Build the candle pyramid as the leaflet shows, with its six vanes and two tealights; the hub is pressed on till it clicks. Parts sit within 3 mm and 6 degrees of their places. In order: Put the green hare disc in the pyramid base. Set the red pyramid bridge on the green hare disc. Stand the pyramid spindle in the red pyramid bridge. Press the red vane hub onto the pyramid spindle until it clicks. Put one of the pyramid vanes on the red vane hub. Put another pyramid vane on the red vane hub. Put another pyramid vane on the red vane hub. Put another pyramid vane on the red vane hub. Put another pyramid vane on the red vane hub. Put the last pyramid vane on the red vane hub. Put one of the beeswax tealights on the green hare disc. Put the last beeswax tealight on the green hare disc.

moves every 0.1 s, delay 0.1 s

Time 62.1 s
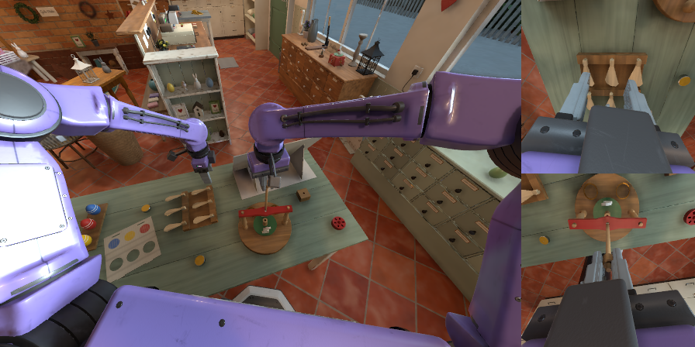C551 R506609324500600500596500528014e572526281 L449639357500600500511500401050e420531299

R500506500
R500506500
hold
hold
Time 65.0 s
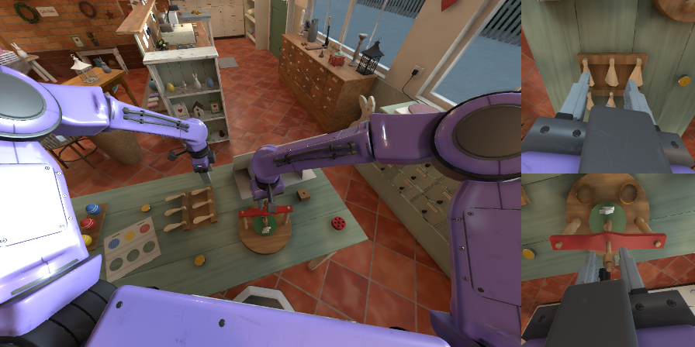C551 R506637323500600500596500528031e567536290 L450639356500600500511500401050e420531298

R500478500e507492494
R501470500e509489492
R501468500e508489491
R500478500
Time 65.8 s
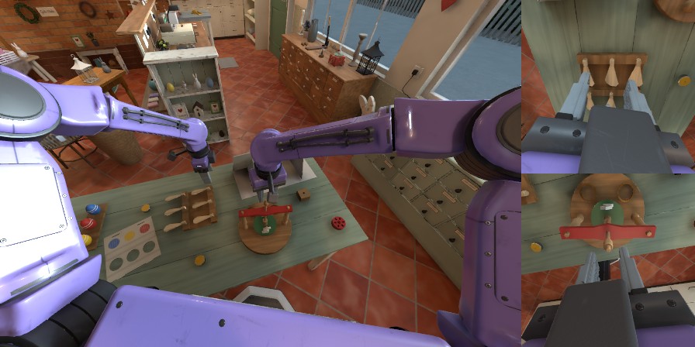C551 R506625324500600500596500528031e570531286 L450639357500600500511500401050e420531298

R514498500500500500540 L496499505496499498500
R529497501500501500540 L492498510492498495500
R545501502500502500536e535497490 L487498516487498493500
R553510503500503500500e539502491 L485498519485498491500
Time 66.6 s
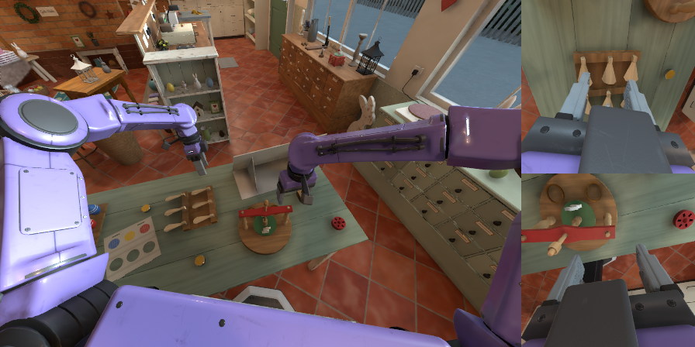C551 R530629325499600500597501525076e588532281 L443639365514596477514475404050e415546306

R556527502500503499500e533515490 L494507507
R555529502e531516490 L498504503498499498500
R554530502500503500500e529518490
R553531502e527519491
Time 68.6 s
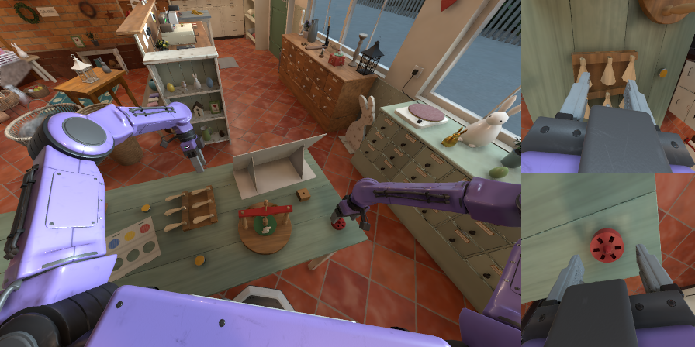C551 R588677328500600500599500516076e615561277 L440641368521593469513466407050e417555310

R499522499
R500518500
R500514500
R500509500
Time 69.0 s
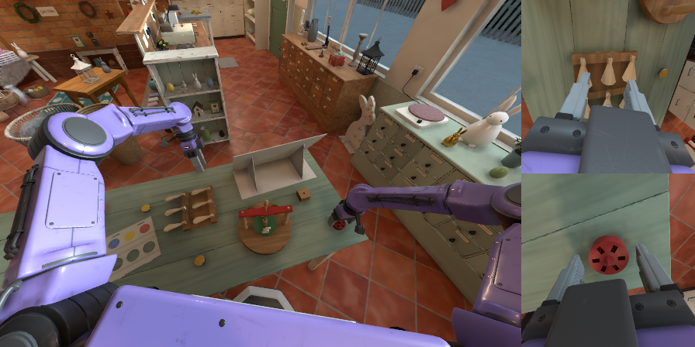C551 R587686327500600500599500516076e613566280 L440641368521593469513466407050e417555310

hold
hold
R500499500500500500460
R500499499500500500460
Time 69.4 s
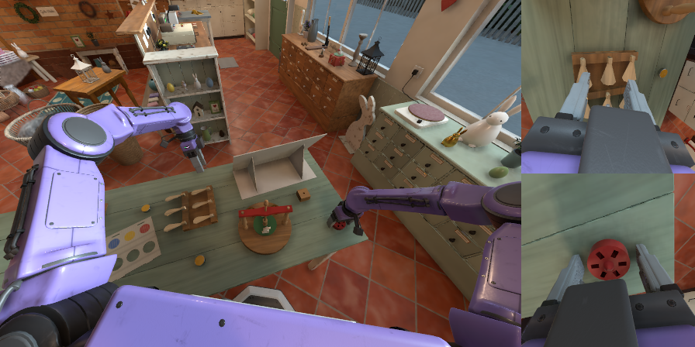C551 R587688327500600500599500516076e612567281 L440641368521593469513466407050e417555310

R500500499500500500460e502501498
R500500500500500500490e502501498
R500500500500500500490e501501499
R500500500500500500490e500500500
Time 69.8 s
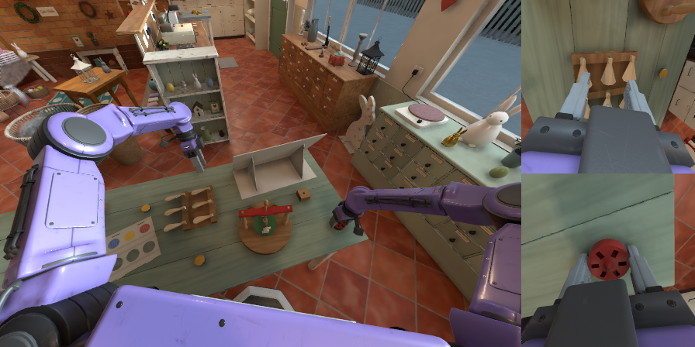C551 R587687327500600500599500516054e613567281 L440641368521593469513466407050e417555310

Re500500500
R500500500
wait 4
R499489500
R495477500
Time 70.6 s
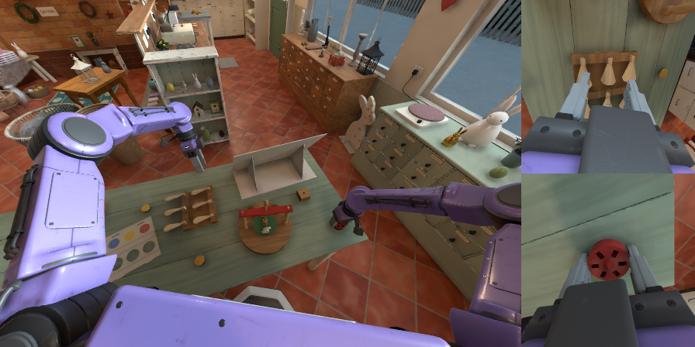C551 R587687327500600500599500516054e613567281 L440641368521593469513466407050e417555310

R484464501e500477495
R471459502e494474499
R461457503e489472502
R456457503e484473505 L499500500
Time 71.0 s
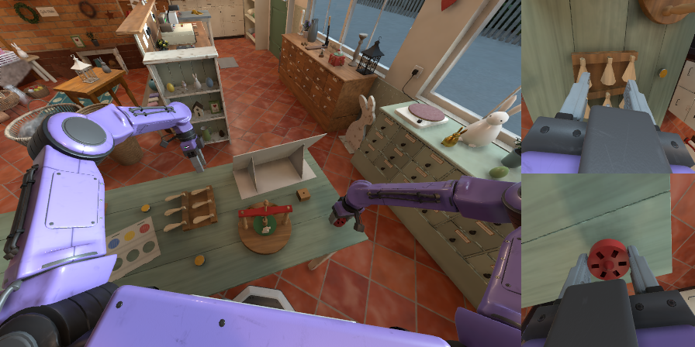C551 R581675328500600501599500516054e611557280 L440641368521593469513466407050e416555310

R454458503e481474506
R453459504499499500500e479476507
R452460503e478477507
R451461503e476478507
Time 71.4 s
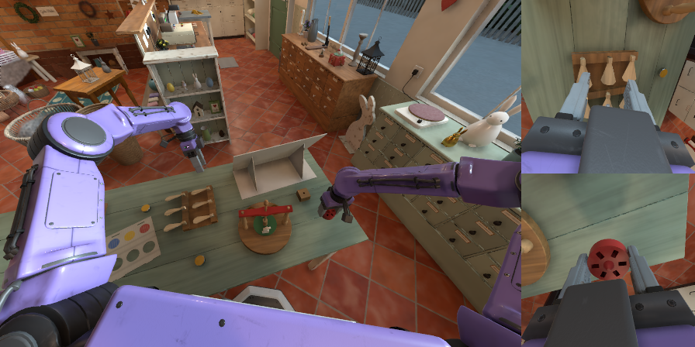C551 R566662329500600500599500516054e606550281 L440641368521593469513466407050e417555310

R451462503e474479507
R451462504500499500500e473480506
R450463504e473482506
R450463504e471484506
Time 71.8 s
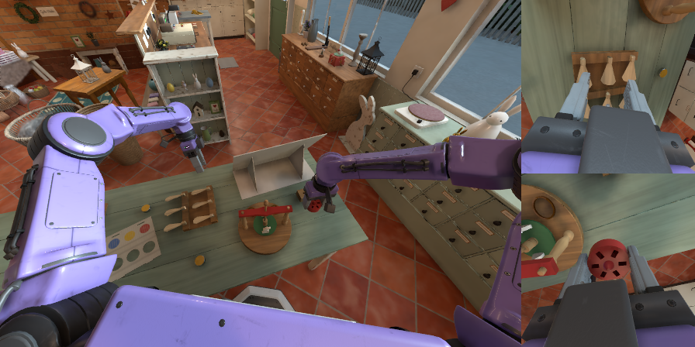C551 R547646330500600500598500518054e595541284 L440641368521593469513466407050e417555310

R450464503e470486505
R449464503e469487505
R448466504
R448467504500499500500
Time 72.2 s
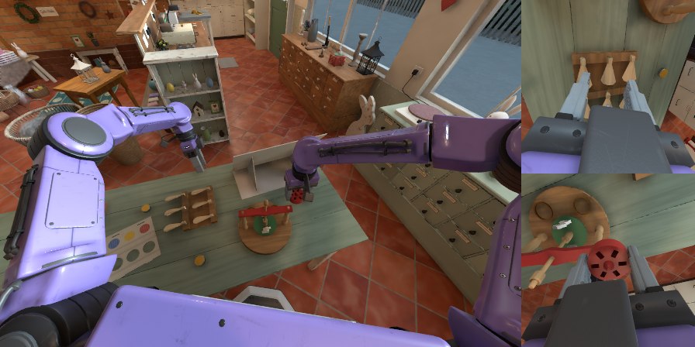C551 R530634331500600500598500518054e586537286 L440641368521593469513466407050e417555310

R448470504
R449474503e465497504
R459488502
R472501501500499501500
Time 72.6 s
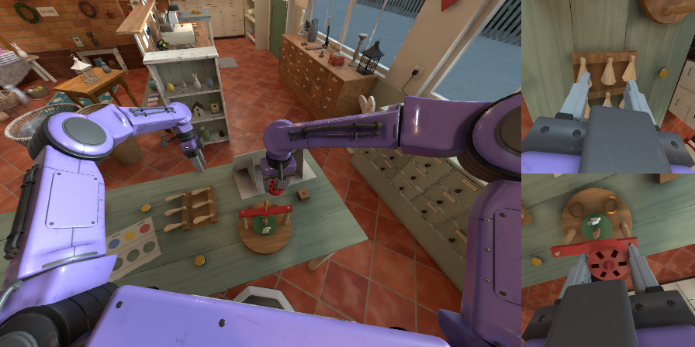C551 R512623333501600500598499518054e573533287 L440641368521593469513466407050e417555310

R486507501
R495504501
hold
hold
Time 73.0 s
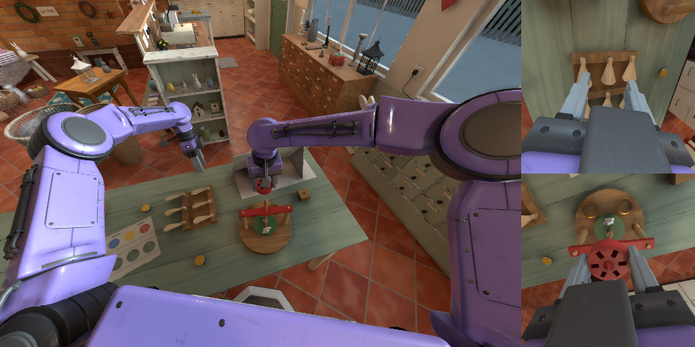C551 R504624333500600500598500519054e567535289 L440641368521593469513466407050e417555310

hold
R502501490
R504503481
R505504477
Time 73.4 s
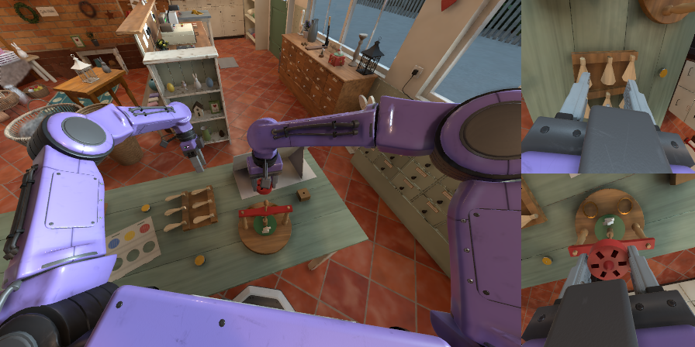C551 R504624332500600500598500519054e567535289 L440641368521593469513466407050e417555310

R505504480
R503504485
R502504490
R501506495
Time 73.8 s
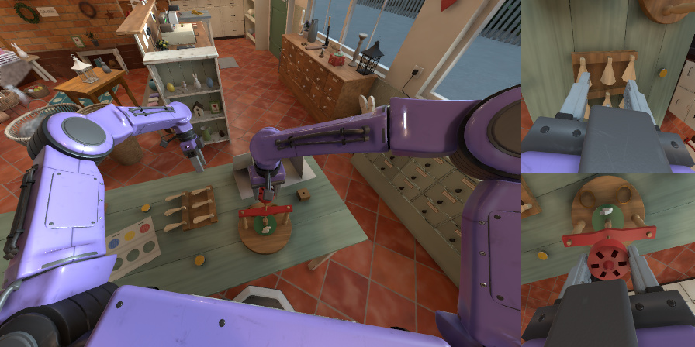C551 R506625325500600500598500519054e569532286 L440641368521593469513466407050e417555310

R501506498
R500507499e501504504
R500506499
R500506499
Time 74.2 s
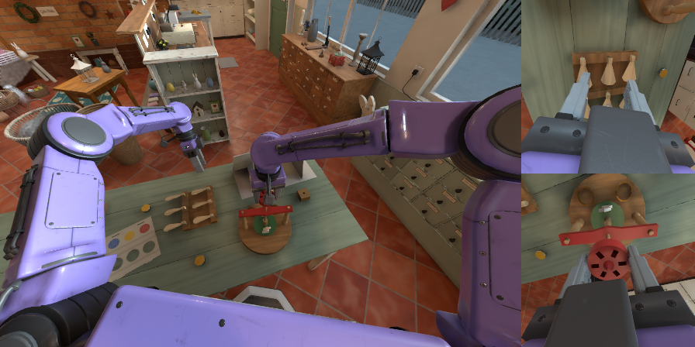C551 R506628324500600500598500519054e570532287 L440641368521593469513466407050e417555310

R500506500
R500506500
R500505500
hold
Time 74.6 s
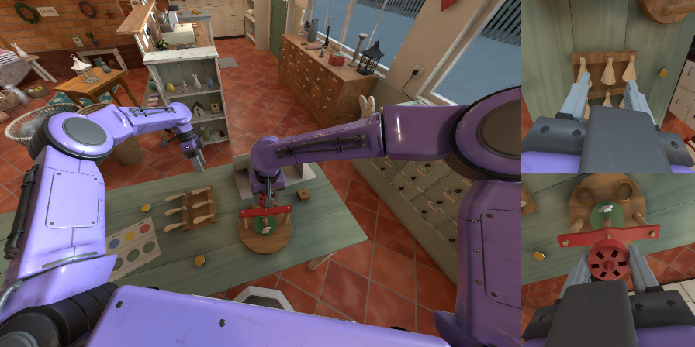C551 R506630324500600500598500519054e569533288 L440641368521593469513466407050e417555310

hold
hold
R500504500
R500508500
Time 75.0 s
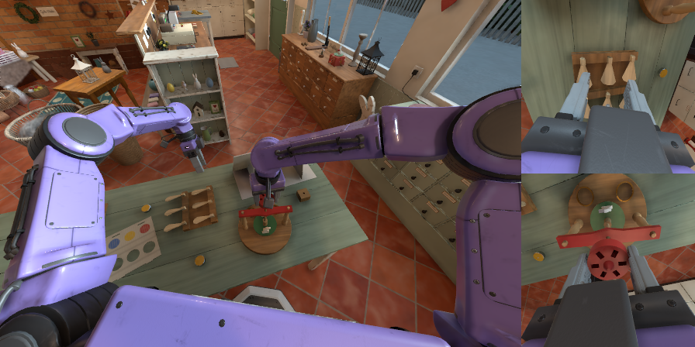C551 R506631324500600500598500519054e569534288 L440641368521593469513466407050e417555310

R500511500
R501513499
hold
hold
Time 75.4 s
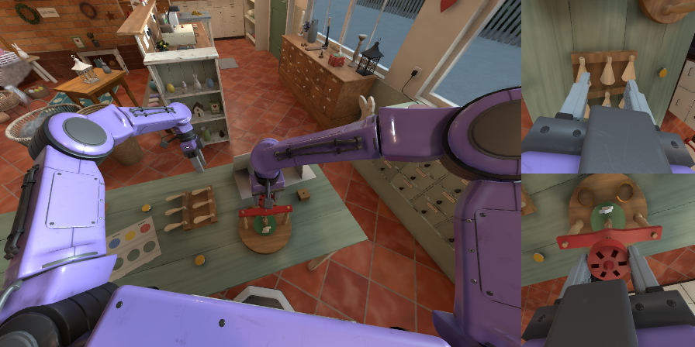C551 R506632325500600501598500519054e568534289 L440641369521593469513466407050e417555311

hold
R501506501
R501500500
R501497500
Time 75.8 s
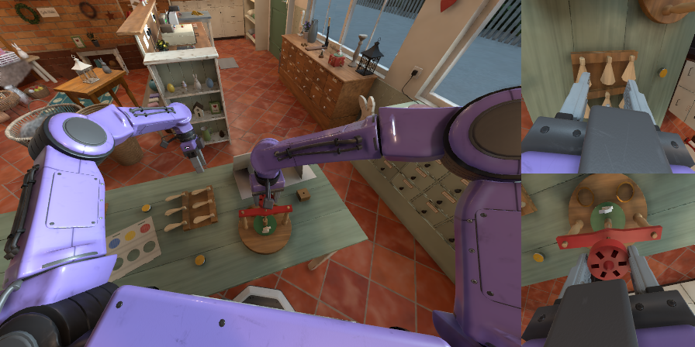C551 R506632324500600501598500519054e569534288 L440641369521593469513466407050e417555310

R501494500
hold
hold
R500498499
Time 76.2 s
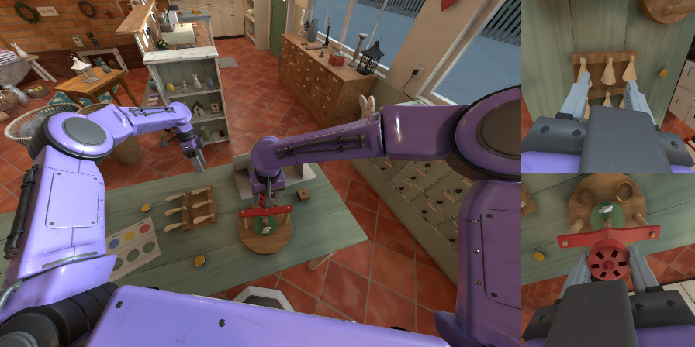C551 R506630324500600500598500519054e569533287 L440641368521593469513466407050e417555310

hold
hold
R500503500
R500506500500500500516e501505503
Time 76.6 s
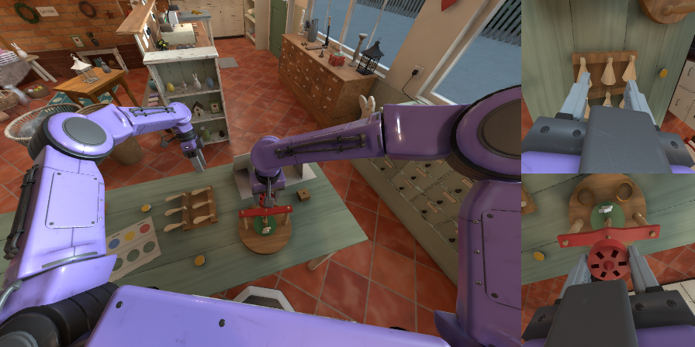C551 R506630324500600500598500519054e569533287 L440641368521593469513466407050e417555310

hold
hold
hold
R500499499
R500490499
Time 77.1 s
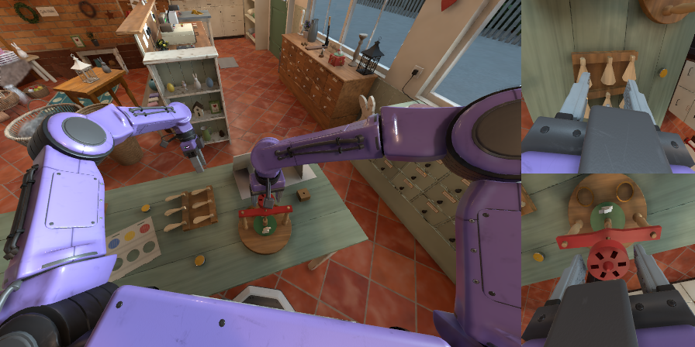C551 R506631324500600500598500519070e569534288 L440641368521593469513466407050e417555310

R500479500
R500471500
R500470500
R500478499
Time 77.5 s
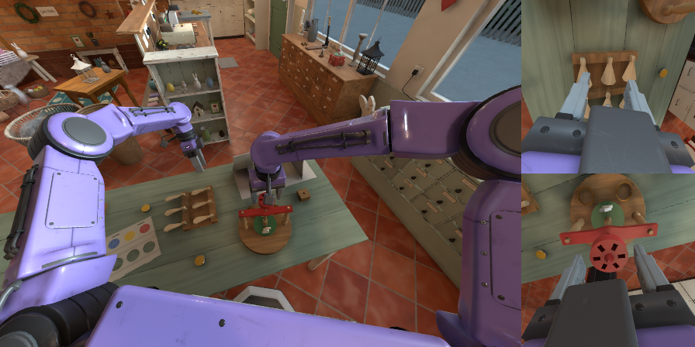C551 R506625324500600500598500519070e570531286 L440641368521593469513466407050e417555310

hold
hold
hold
R516499500e515500498 L503509488503499502477
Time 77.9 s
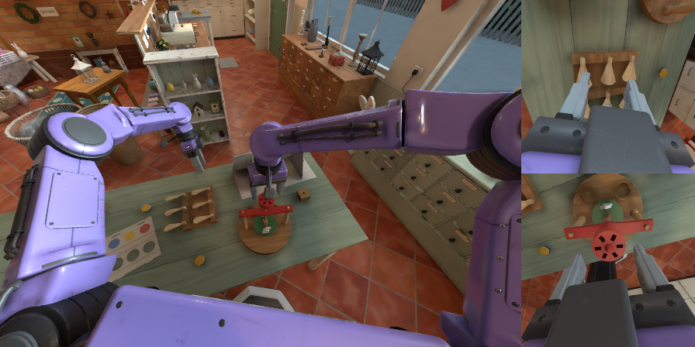C551 R506620324500600500598500519070e571529284 L440641368521593469513466407050e417555310

R533497499e529498492 L507519475507497503500
R551495497e543497486 L510529461511496505500
R560494496e547497480 L513532455513495506500
R564494496e550499477 L513535452513494506500
